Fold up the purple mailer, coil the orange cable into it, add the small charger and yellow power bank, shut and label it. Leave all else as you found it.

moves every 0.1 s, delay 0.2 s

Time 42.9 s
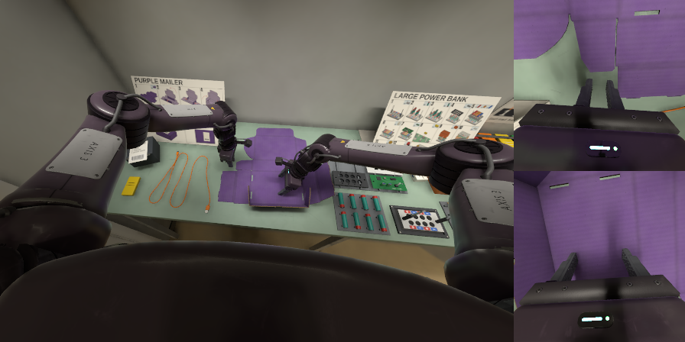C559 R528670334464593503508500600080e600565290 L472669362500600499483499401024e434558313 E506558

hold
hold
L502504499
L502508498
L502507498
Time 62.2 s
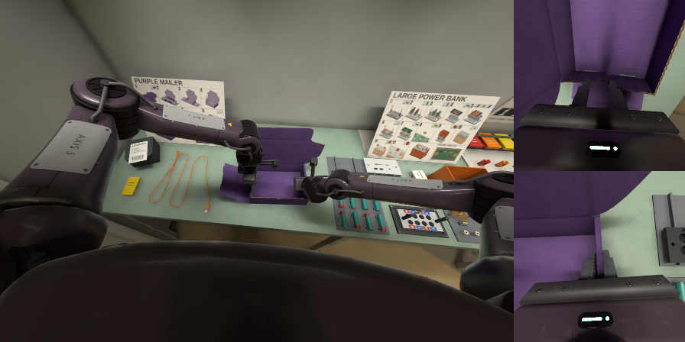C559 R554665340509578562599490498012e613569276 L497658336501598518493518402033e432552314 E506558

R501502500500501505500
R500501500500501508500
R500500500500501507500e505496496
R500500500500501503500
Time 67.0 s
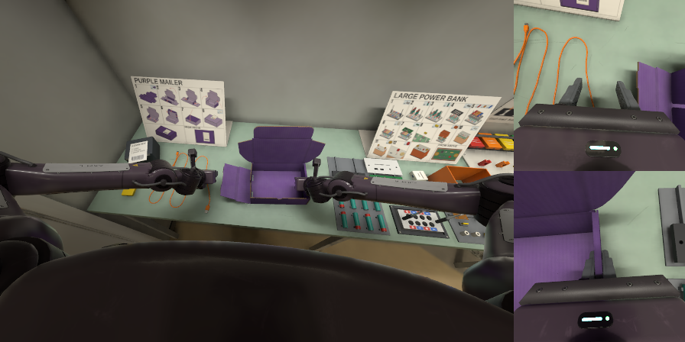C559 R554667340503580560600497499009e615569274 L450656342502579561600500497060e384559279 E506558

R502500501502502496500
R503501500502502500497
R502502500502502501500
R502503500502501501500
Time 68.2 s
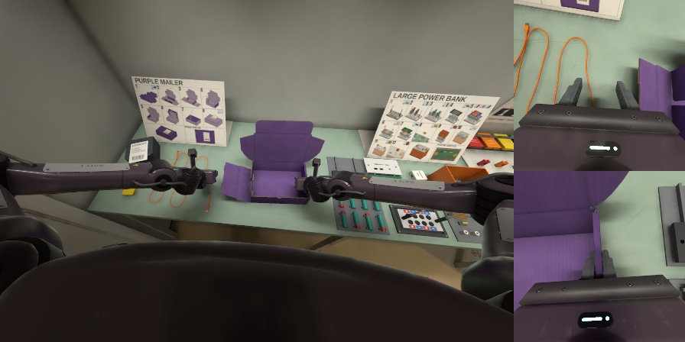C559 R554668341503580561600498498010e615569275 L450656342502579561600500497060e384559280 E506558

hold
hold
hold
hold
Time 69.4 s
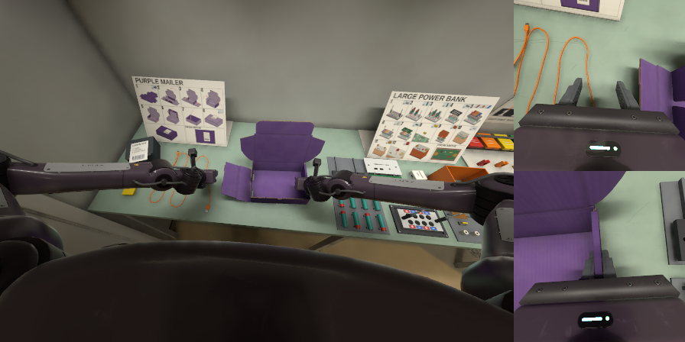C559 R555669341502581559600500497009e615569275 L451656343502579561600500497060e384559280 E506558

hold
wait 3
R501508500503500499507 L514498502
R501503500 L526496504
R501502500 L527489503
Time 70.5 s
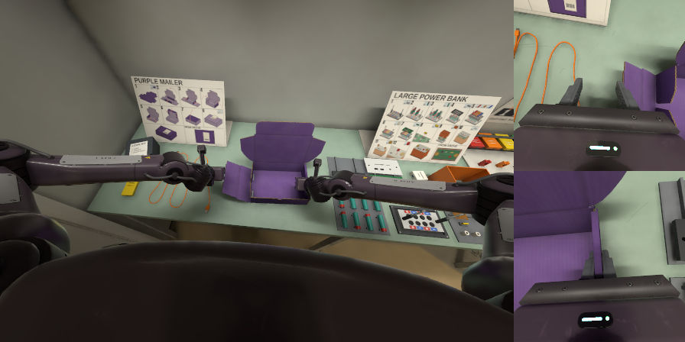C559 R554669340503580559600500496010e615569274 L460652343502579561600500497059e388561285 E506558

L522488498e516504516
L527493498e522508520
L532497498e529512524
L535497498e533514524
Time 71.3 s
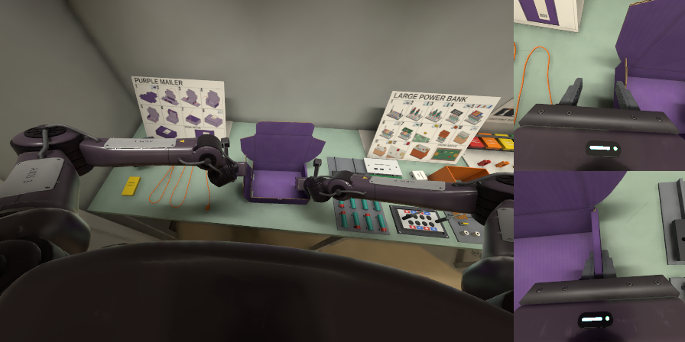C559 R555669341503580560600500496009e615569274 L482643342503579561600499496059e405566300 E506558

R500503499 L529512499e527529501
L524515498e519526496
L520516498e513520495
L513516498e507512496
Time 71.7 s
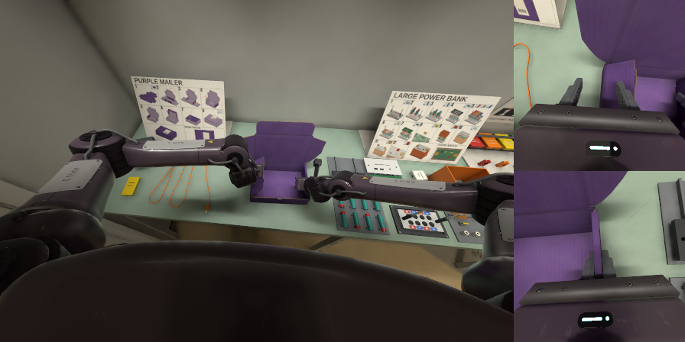C559 R555668340503580560600500496009e615569274 L495646342502579561600500497059e419576304 E506558

L506515498e502506498
L502515498500501500497
L499517499500500500488
L496519500500500500500
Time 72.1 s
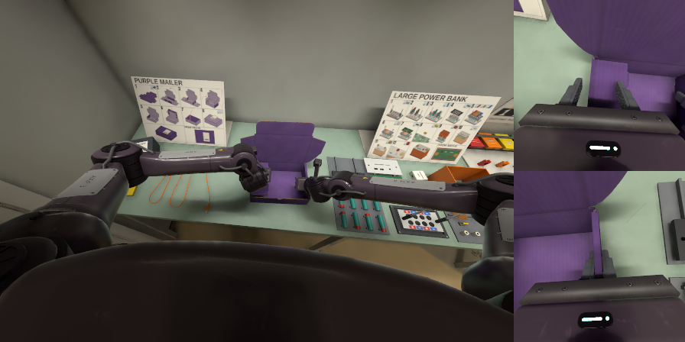C559 R554669340503580560600500496009e615569274 L501653342502579561600500497060e423582302 E506558

L494519500500500500476
L493518499
L492516500500500500463
L493512500
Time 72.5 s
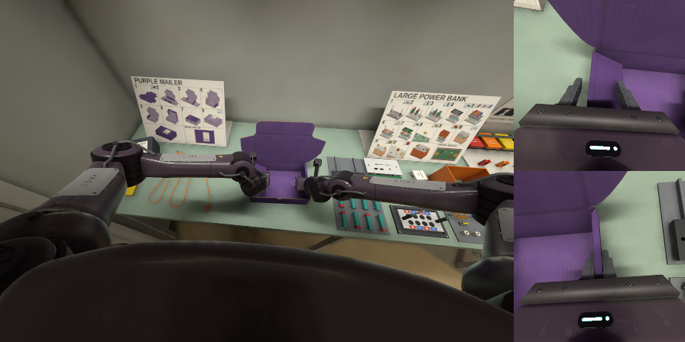C559 R554668340503580560600500496009e615569274 L500660342502579561600500497061e422581302 E506558

L494507500500500501460
L494504500500500504460
L494501500500500508460e510506500
L492501500500500511500
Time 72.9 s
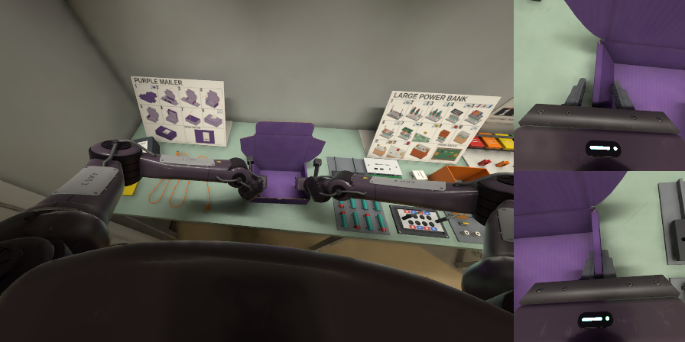C559 R554668340502580560600500496009e615569274 L498666342502579561600500497040e421580302 E506558

L491501501500500513500
L492503501500499511500
L494503501500499508500
L497503500500499501500
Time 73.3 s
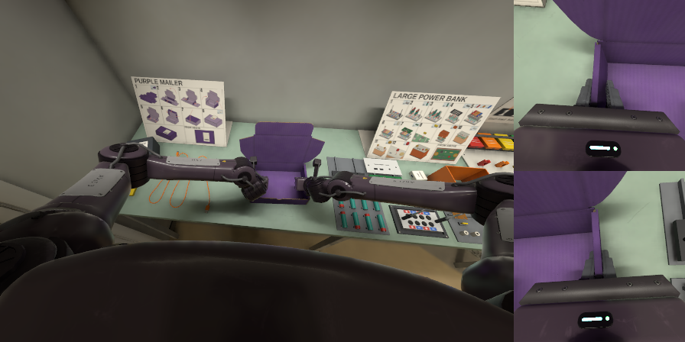C559 R554669341502580560600500497009e615569274 L498665342495578562599510495022e425584302 E506558

L500504500499499495500
L500503500499499492500
L501503500499499492500
hold
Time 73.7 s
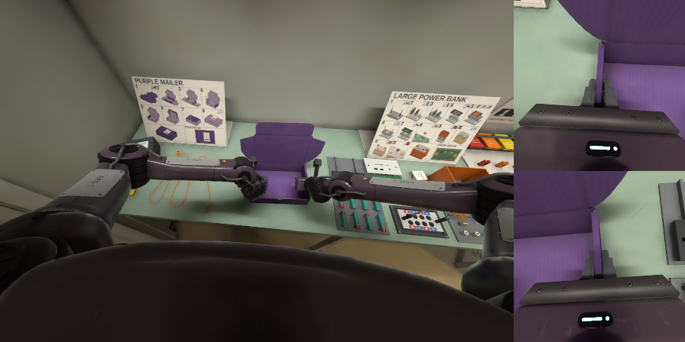C559 R554669341502580560600500497009e615569274 L497665342497579562600507496012e424582302 E506558

L500503500500499500500
R501504499502500500500
hold
hold
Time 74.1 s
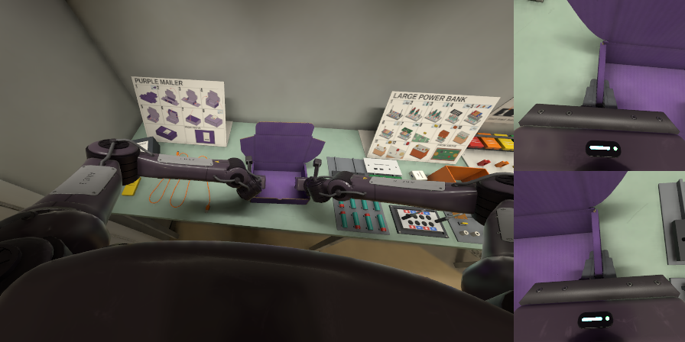C559 R554669341502580560600500497009e615569275 L497666342503579561600500496009e421580303 E506558

L500500500500500500500
hold
hold
hold
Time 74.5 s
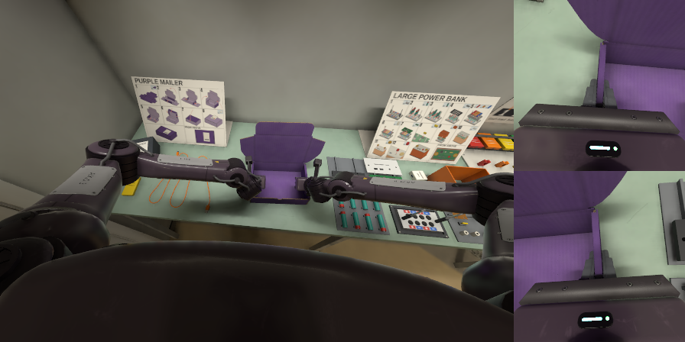C559 R554669341502580560600500497009e615569274 L497666342503579561600500496009e420580303 E506558

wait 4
L500500499500500500507
L500501500
L500502500
L500504500
L500505500
L500507500
L500509500
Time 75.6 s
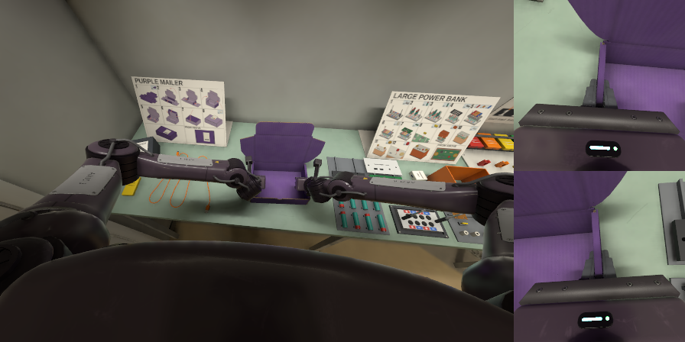C559 R554669341502580560600500496009e615569274 L497666342503579562600500496009e421579303 E506558

L499511500
L499512500
L499512500
L499513500
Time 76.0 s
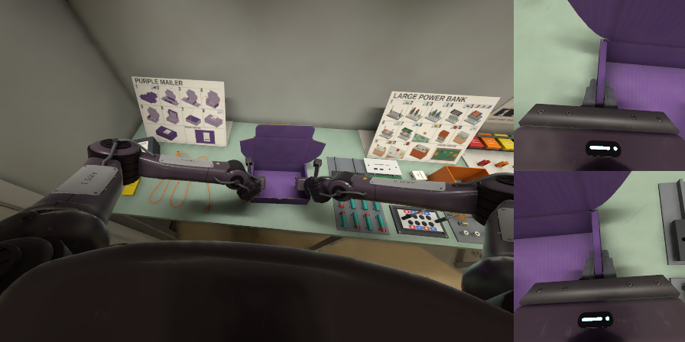C559 R554669341502580560600500496009e615569275 L497668342503579561600499496010e421580303 E506558

L499514500
L499514500
L499514500
hold
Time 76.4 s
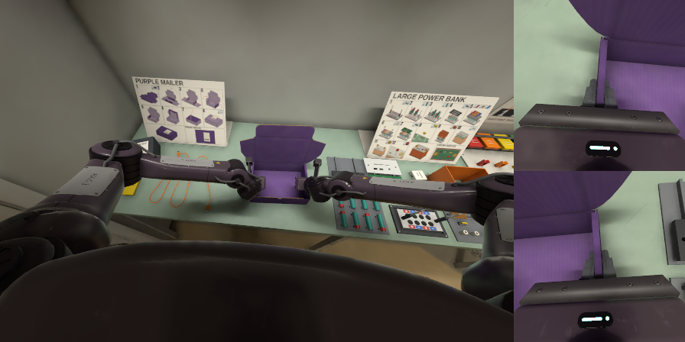C559 R555669341502580560600500496009e615569275 L498669343503580560600499496010e422581303 E506558

hold
R500504499
hold
hold
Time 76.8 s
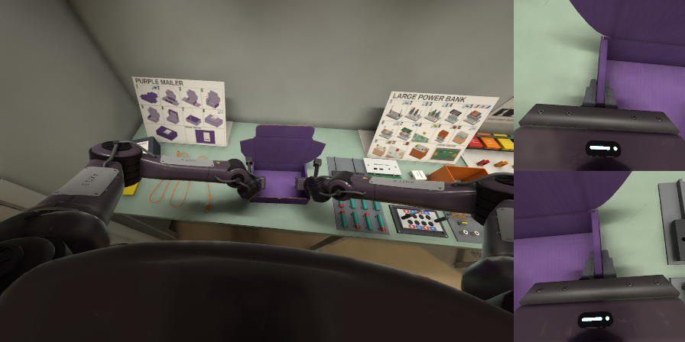C559 R555669342502580560600500496009e615569275 L498669343503580559600499496010e421581303 E506558

R500500500502500501500 L499508501
R500497500 L500504502
R500495500502500503500 L500503502
R499495500502500504500
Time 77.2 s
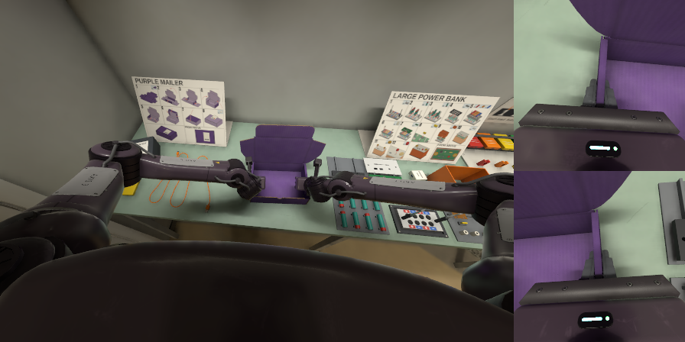C559 R554669341502580560600501496010e615569275 L497669342503581559600499496009e421581303 E506558

R499497500
R498500500
R498502500
R499503500501499501500
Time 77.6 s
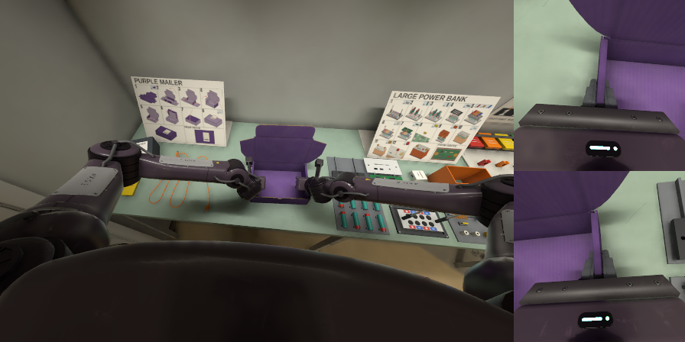C559 R554668340501579561600503495010e616569273 L497669342503580560600499496009e421580302 E506558

R499505500501499500500
R499506500
R499507500
R499509500501499500500
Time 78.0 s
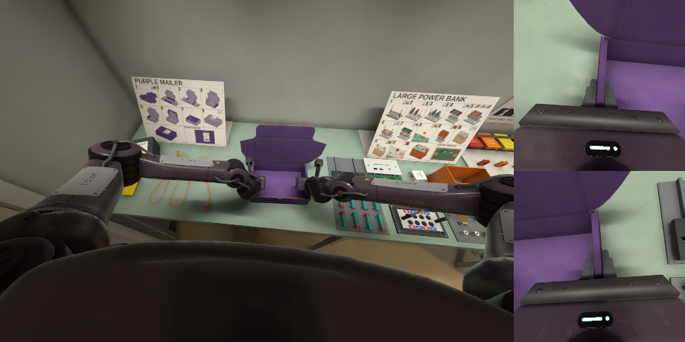C559 R554668341501580561600502496010e616569274 L498669342503580559600499496009e421581303 E506558

R499510500
R499511499
R499513499501499500500
R499514500
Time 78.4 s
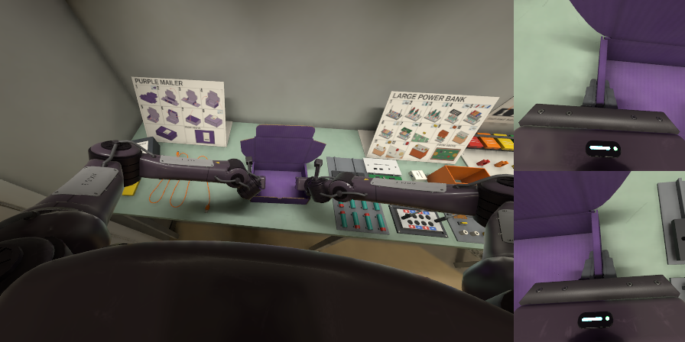C559 R554669341501579561600502496010e615569274 L498669343503580559600499496009e421581303 E506558

hold
hold
hold
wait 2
R500500501500500500500
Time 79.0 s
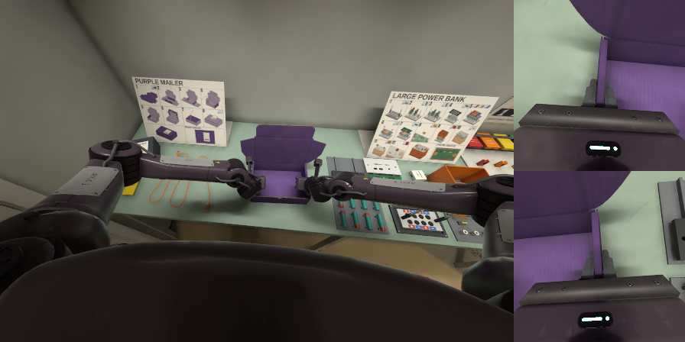C559 R555669342501580560600501496010e615570275 L498669343503580559600499496009e421581304 E506558

hold
hold
hold
hold
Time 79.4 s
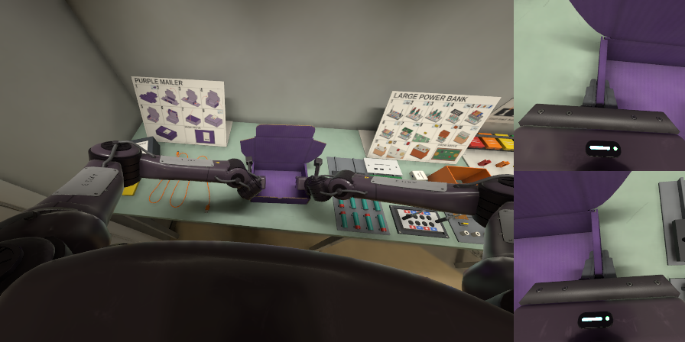C559 R555669341502581559600501496010e615569273 L498669342503580559600499496009e421581302 E506558

R500499499500500500500
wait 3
R500499499500500500500
hold
hold
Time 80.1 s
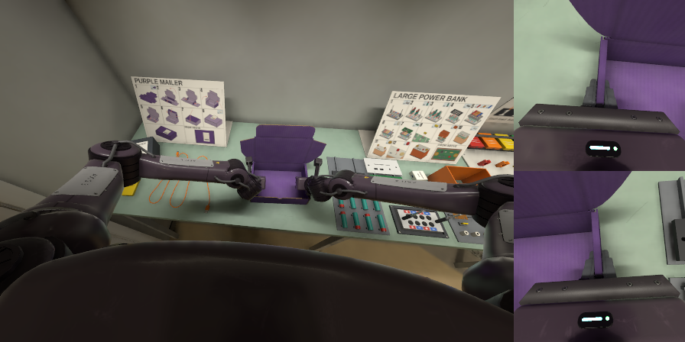C559 R555669340502581559600501496010e615569273 L498669342503580560600499496009e421581302 E506558

hold
R499507500502500500510
R499512500504500500504
R499514499
R500515498501499499500
hold
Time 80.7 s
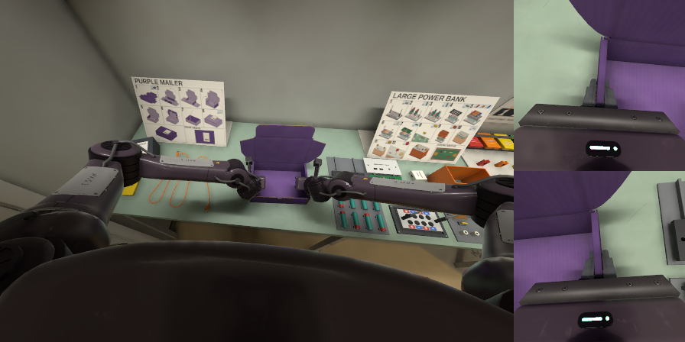C559 R554669342502579561600501496013e615570274 L497669343503580560600499496009e421581303 E506558

hold
hold
hold
hold
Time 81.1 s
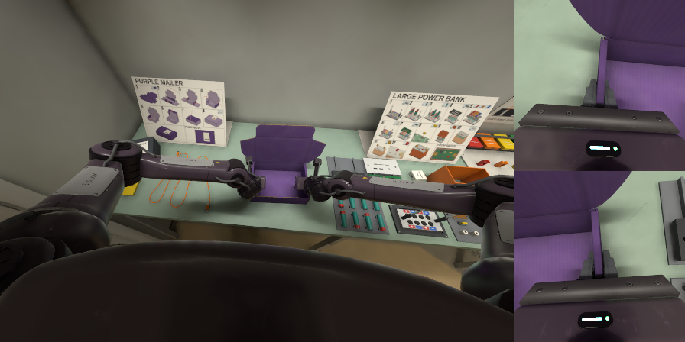C559 R554669342502581559600501496014e615570274 L498669343503580560600499496009e421581303 E506558

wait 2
R500506499504500499520 L499503500502500501525
R500500499 L499501500
R500496499 L499497500
R499492499 L498493500
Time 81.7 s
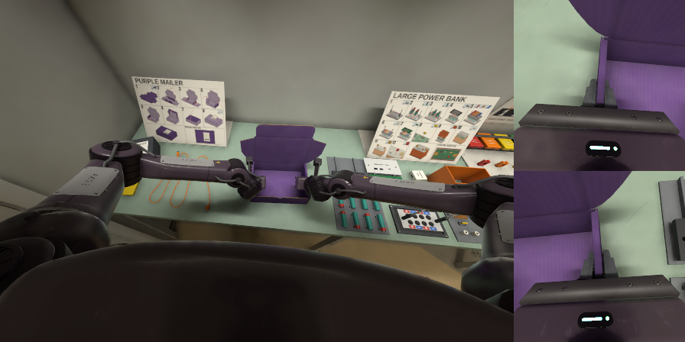C559 R555669341502581559600500496014e615570274 L498669342503580559600500496009e421581303 E506558

R498490499 L499491499
R498491499 L500491499
R499495499 L500495499
R499498499 L500498499
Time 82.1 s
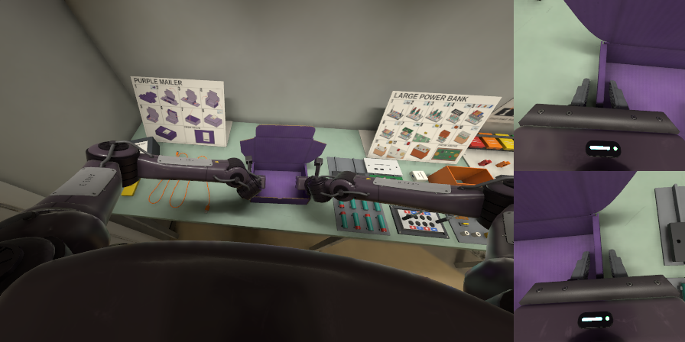C559 R554666340502579561600500496034e616569272 L497666342502579561600500496034e420581301 E506558

hold
hold
hold
hold
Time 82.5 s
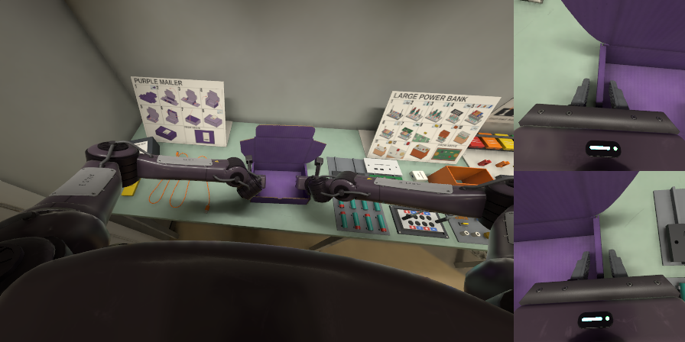C559 R554665340502579562600500496034e617569271 L497665342502579561600500496034e420581301 E506558

R499500498 L499499498
hold
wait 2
R501505498499500493500e491503511 L499482485
R502510498499500487500 L499466472
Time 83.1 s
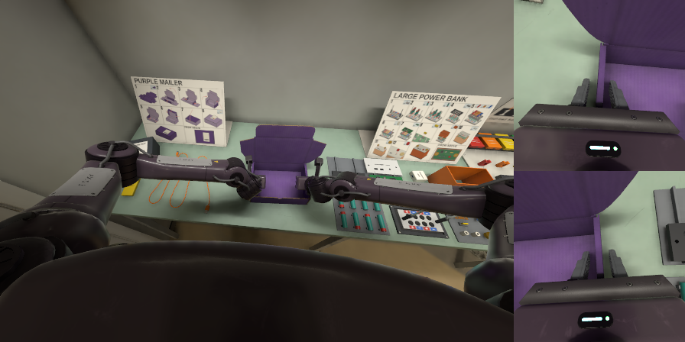C559 R554665340502579562600500496034e617569271 L497665342502579561600500496034e420581301 E506558

R500508500500500490500 L498468474e494517486
R500505499 L498478482e500516489
R500505499500500499500 L499483486e504519488
R500507499500500499500 L501484486e507530482
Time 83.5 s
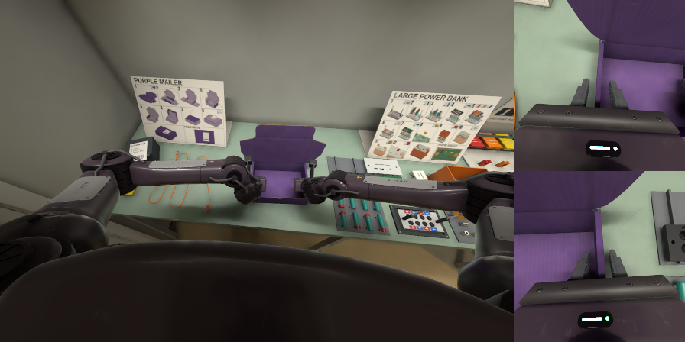C559 R555668340512578561599488496034e613571276 L497655333503579561600500496034e417586297 E506558

R500507499 L501484487500500500500e510542466
R500509499501500499500 L499490492e508535469
R500512499 L497497497e504515485
R500513499 Le502503497
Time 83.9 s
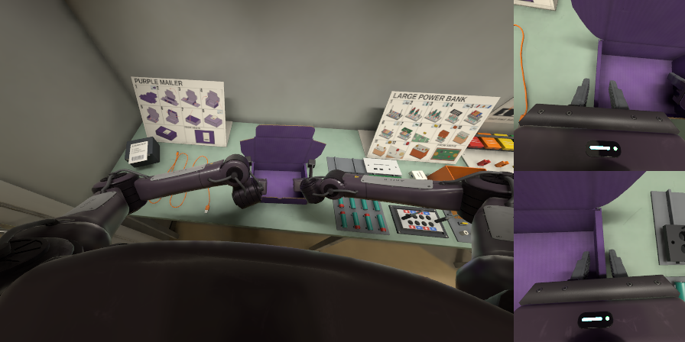C559 R555669340513579560599487496034e612571277 L497647328503579561600499495034e419598288 E506558

R500513499
hold
hold
hold
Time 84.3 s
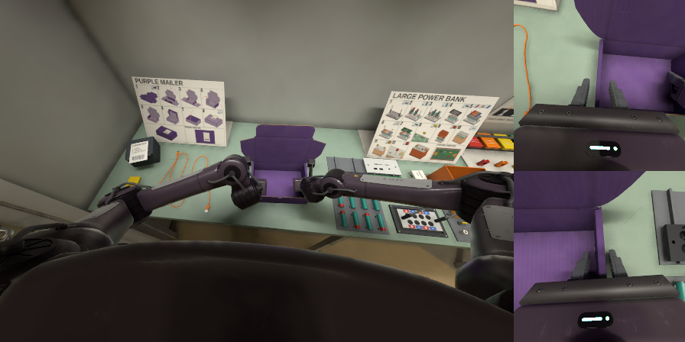C559 R555669341513579560599487497033e612572278 L497646328503579561600500496034e420602285 E506558

R500513500
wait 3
L500500501
L500500502
L500500502
L500500502
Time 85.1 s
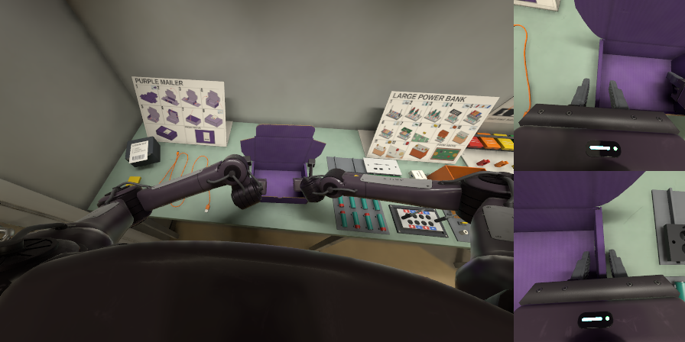C559 R555669341513579559599487497033e612572278 L497646328503579561600500496034e420602285 E506558

hold
hold
R500505500502500501500
R499498500502500504500
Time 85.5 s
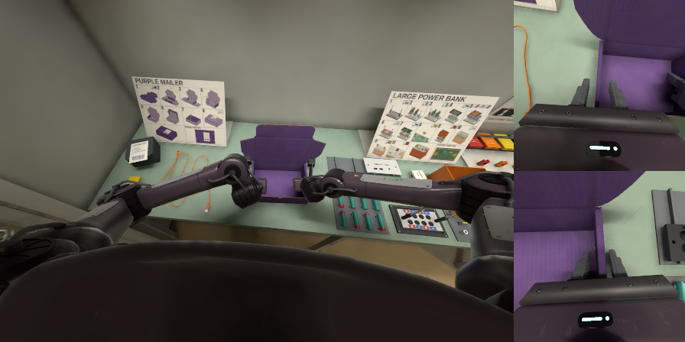C559 R555669341513579559599487497033e612572278 L497646329503579561600500496034e420601286 E506558

R499492500503500506500
R498485498504500507500
R497472485503500506500
R497461472502500504500e520482480
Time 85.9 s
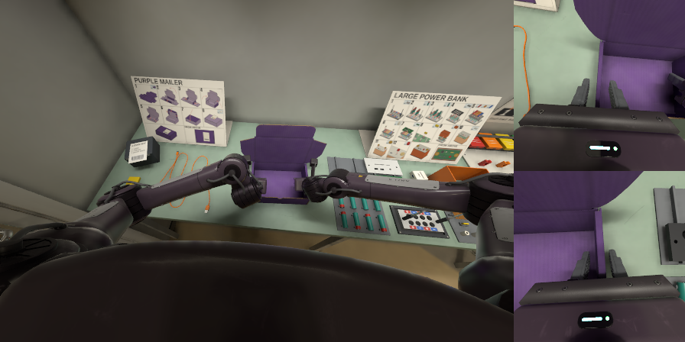C559 R555668340509580559600492497034e614570274 L497647328503579561600500496034e420601284 E506558

R498456467501500503500e518481478
R498460468e516486479
R499476481e508493488
R499492494
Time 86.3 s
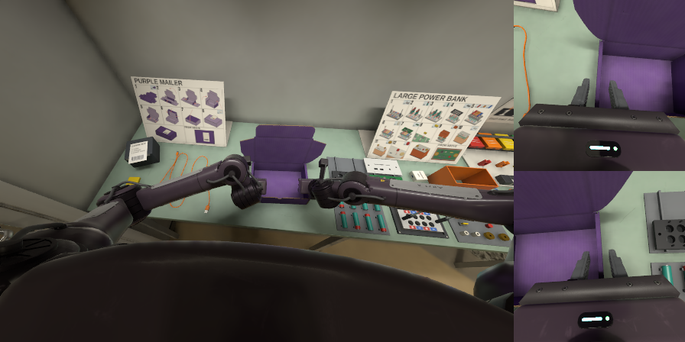C559 R554653330503579561600499497034e622563266 L497647328503579561600500496034e419601284 E506558

R499499500
hold
R496500498 L497499498500502501500
R480499496499498500500 L482498498499515508500e469467516
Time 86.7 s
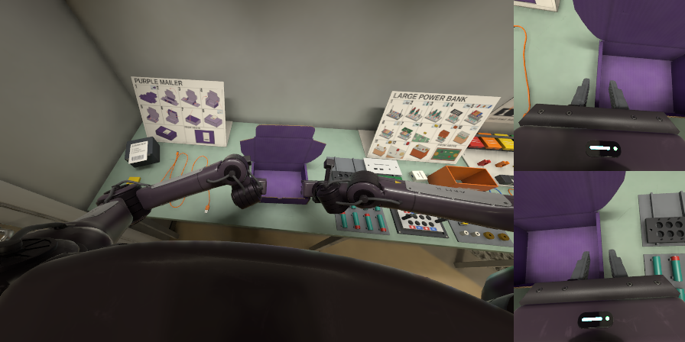C559 R554647326502579561600500497034e624562263 L497647328503579561600500496034e419601284 E506558

R462498495497496500500 L465497500498529515500
R452498495496495500500e469520537 L454497502496535519500
R449498494496495500500e463521538 L451497501495537520500
R451498493496495500500e461520534 L454497499495537521500
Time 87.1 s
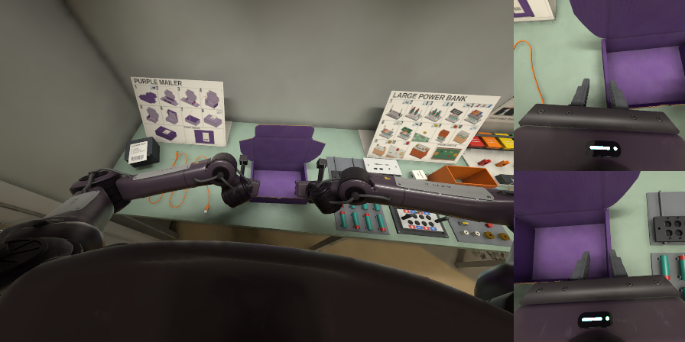C559 R545646325500580560600500500034e619565269 L489646328506580559596512474034e406587290 E506558

R453497493497495500500e459518531 L455496499496536522500
R454497493497494501500e460515525 L456497501495536522500
R453498493497493501500e462512522 L456499503495536522500
R453498493497492502500e463508517 L456500509496536522500
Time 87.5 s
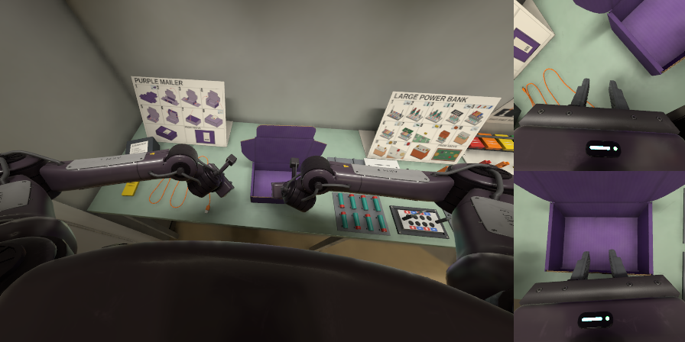C559 R525646322495583555600500508034e604574283 L470645328509587549560534428034e389567283 E506558

R453498493498492502500e465507515 L457502514496536521500
R453498493498492502500e464505513 L456505522497536520500
R453499493498493501500 L455508531499536518500
R454502492498493500500 L457509537499536516500
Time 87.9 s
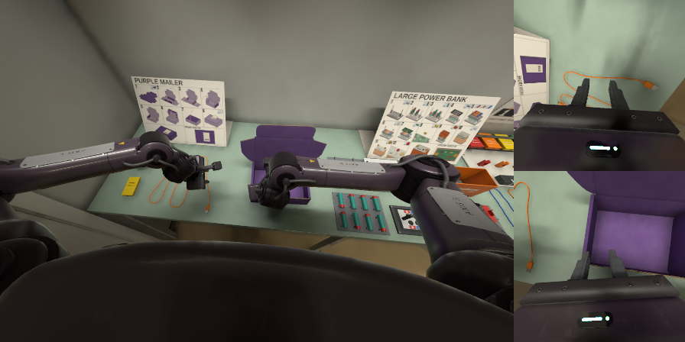C559 R504645319488585551598503519034e587578292 L450645332504592539502539408034e382559275 E506558

R454505490498492499516 L459511539499536515500
R453509490502490500500e463502504 L462511541499536515500
R453512490505488501500e469498504 L462511542500535515500
R455514490507488501500e470497503 L462510542500535515500
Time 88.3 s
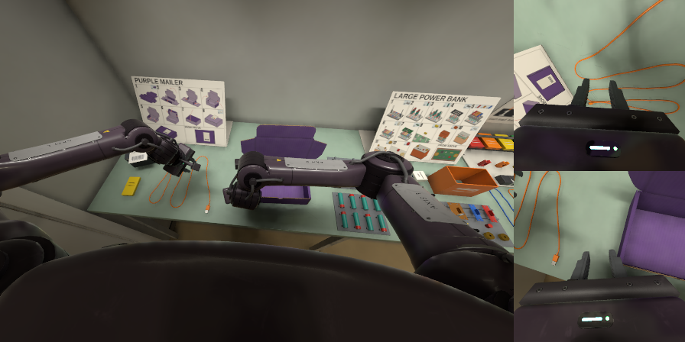C559 R483646316482587546595504530034e569581295 L431650348501594535445530422034e381557274 E506558

R456516489507488501500e469496501 L462511541500535515500
R456518488507488502500e469494501 L462511542500536515500
R458518488506488503500e469492500 L463510539499534514500
R474511493504492502500 L476505525500522509500
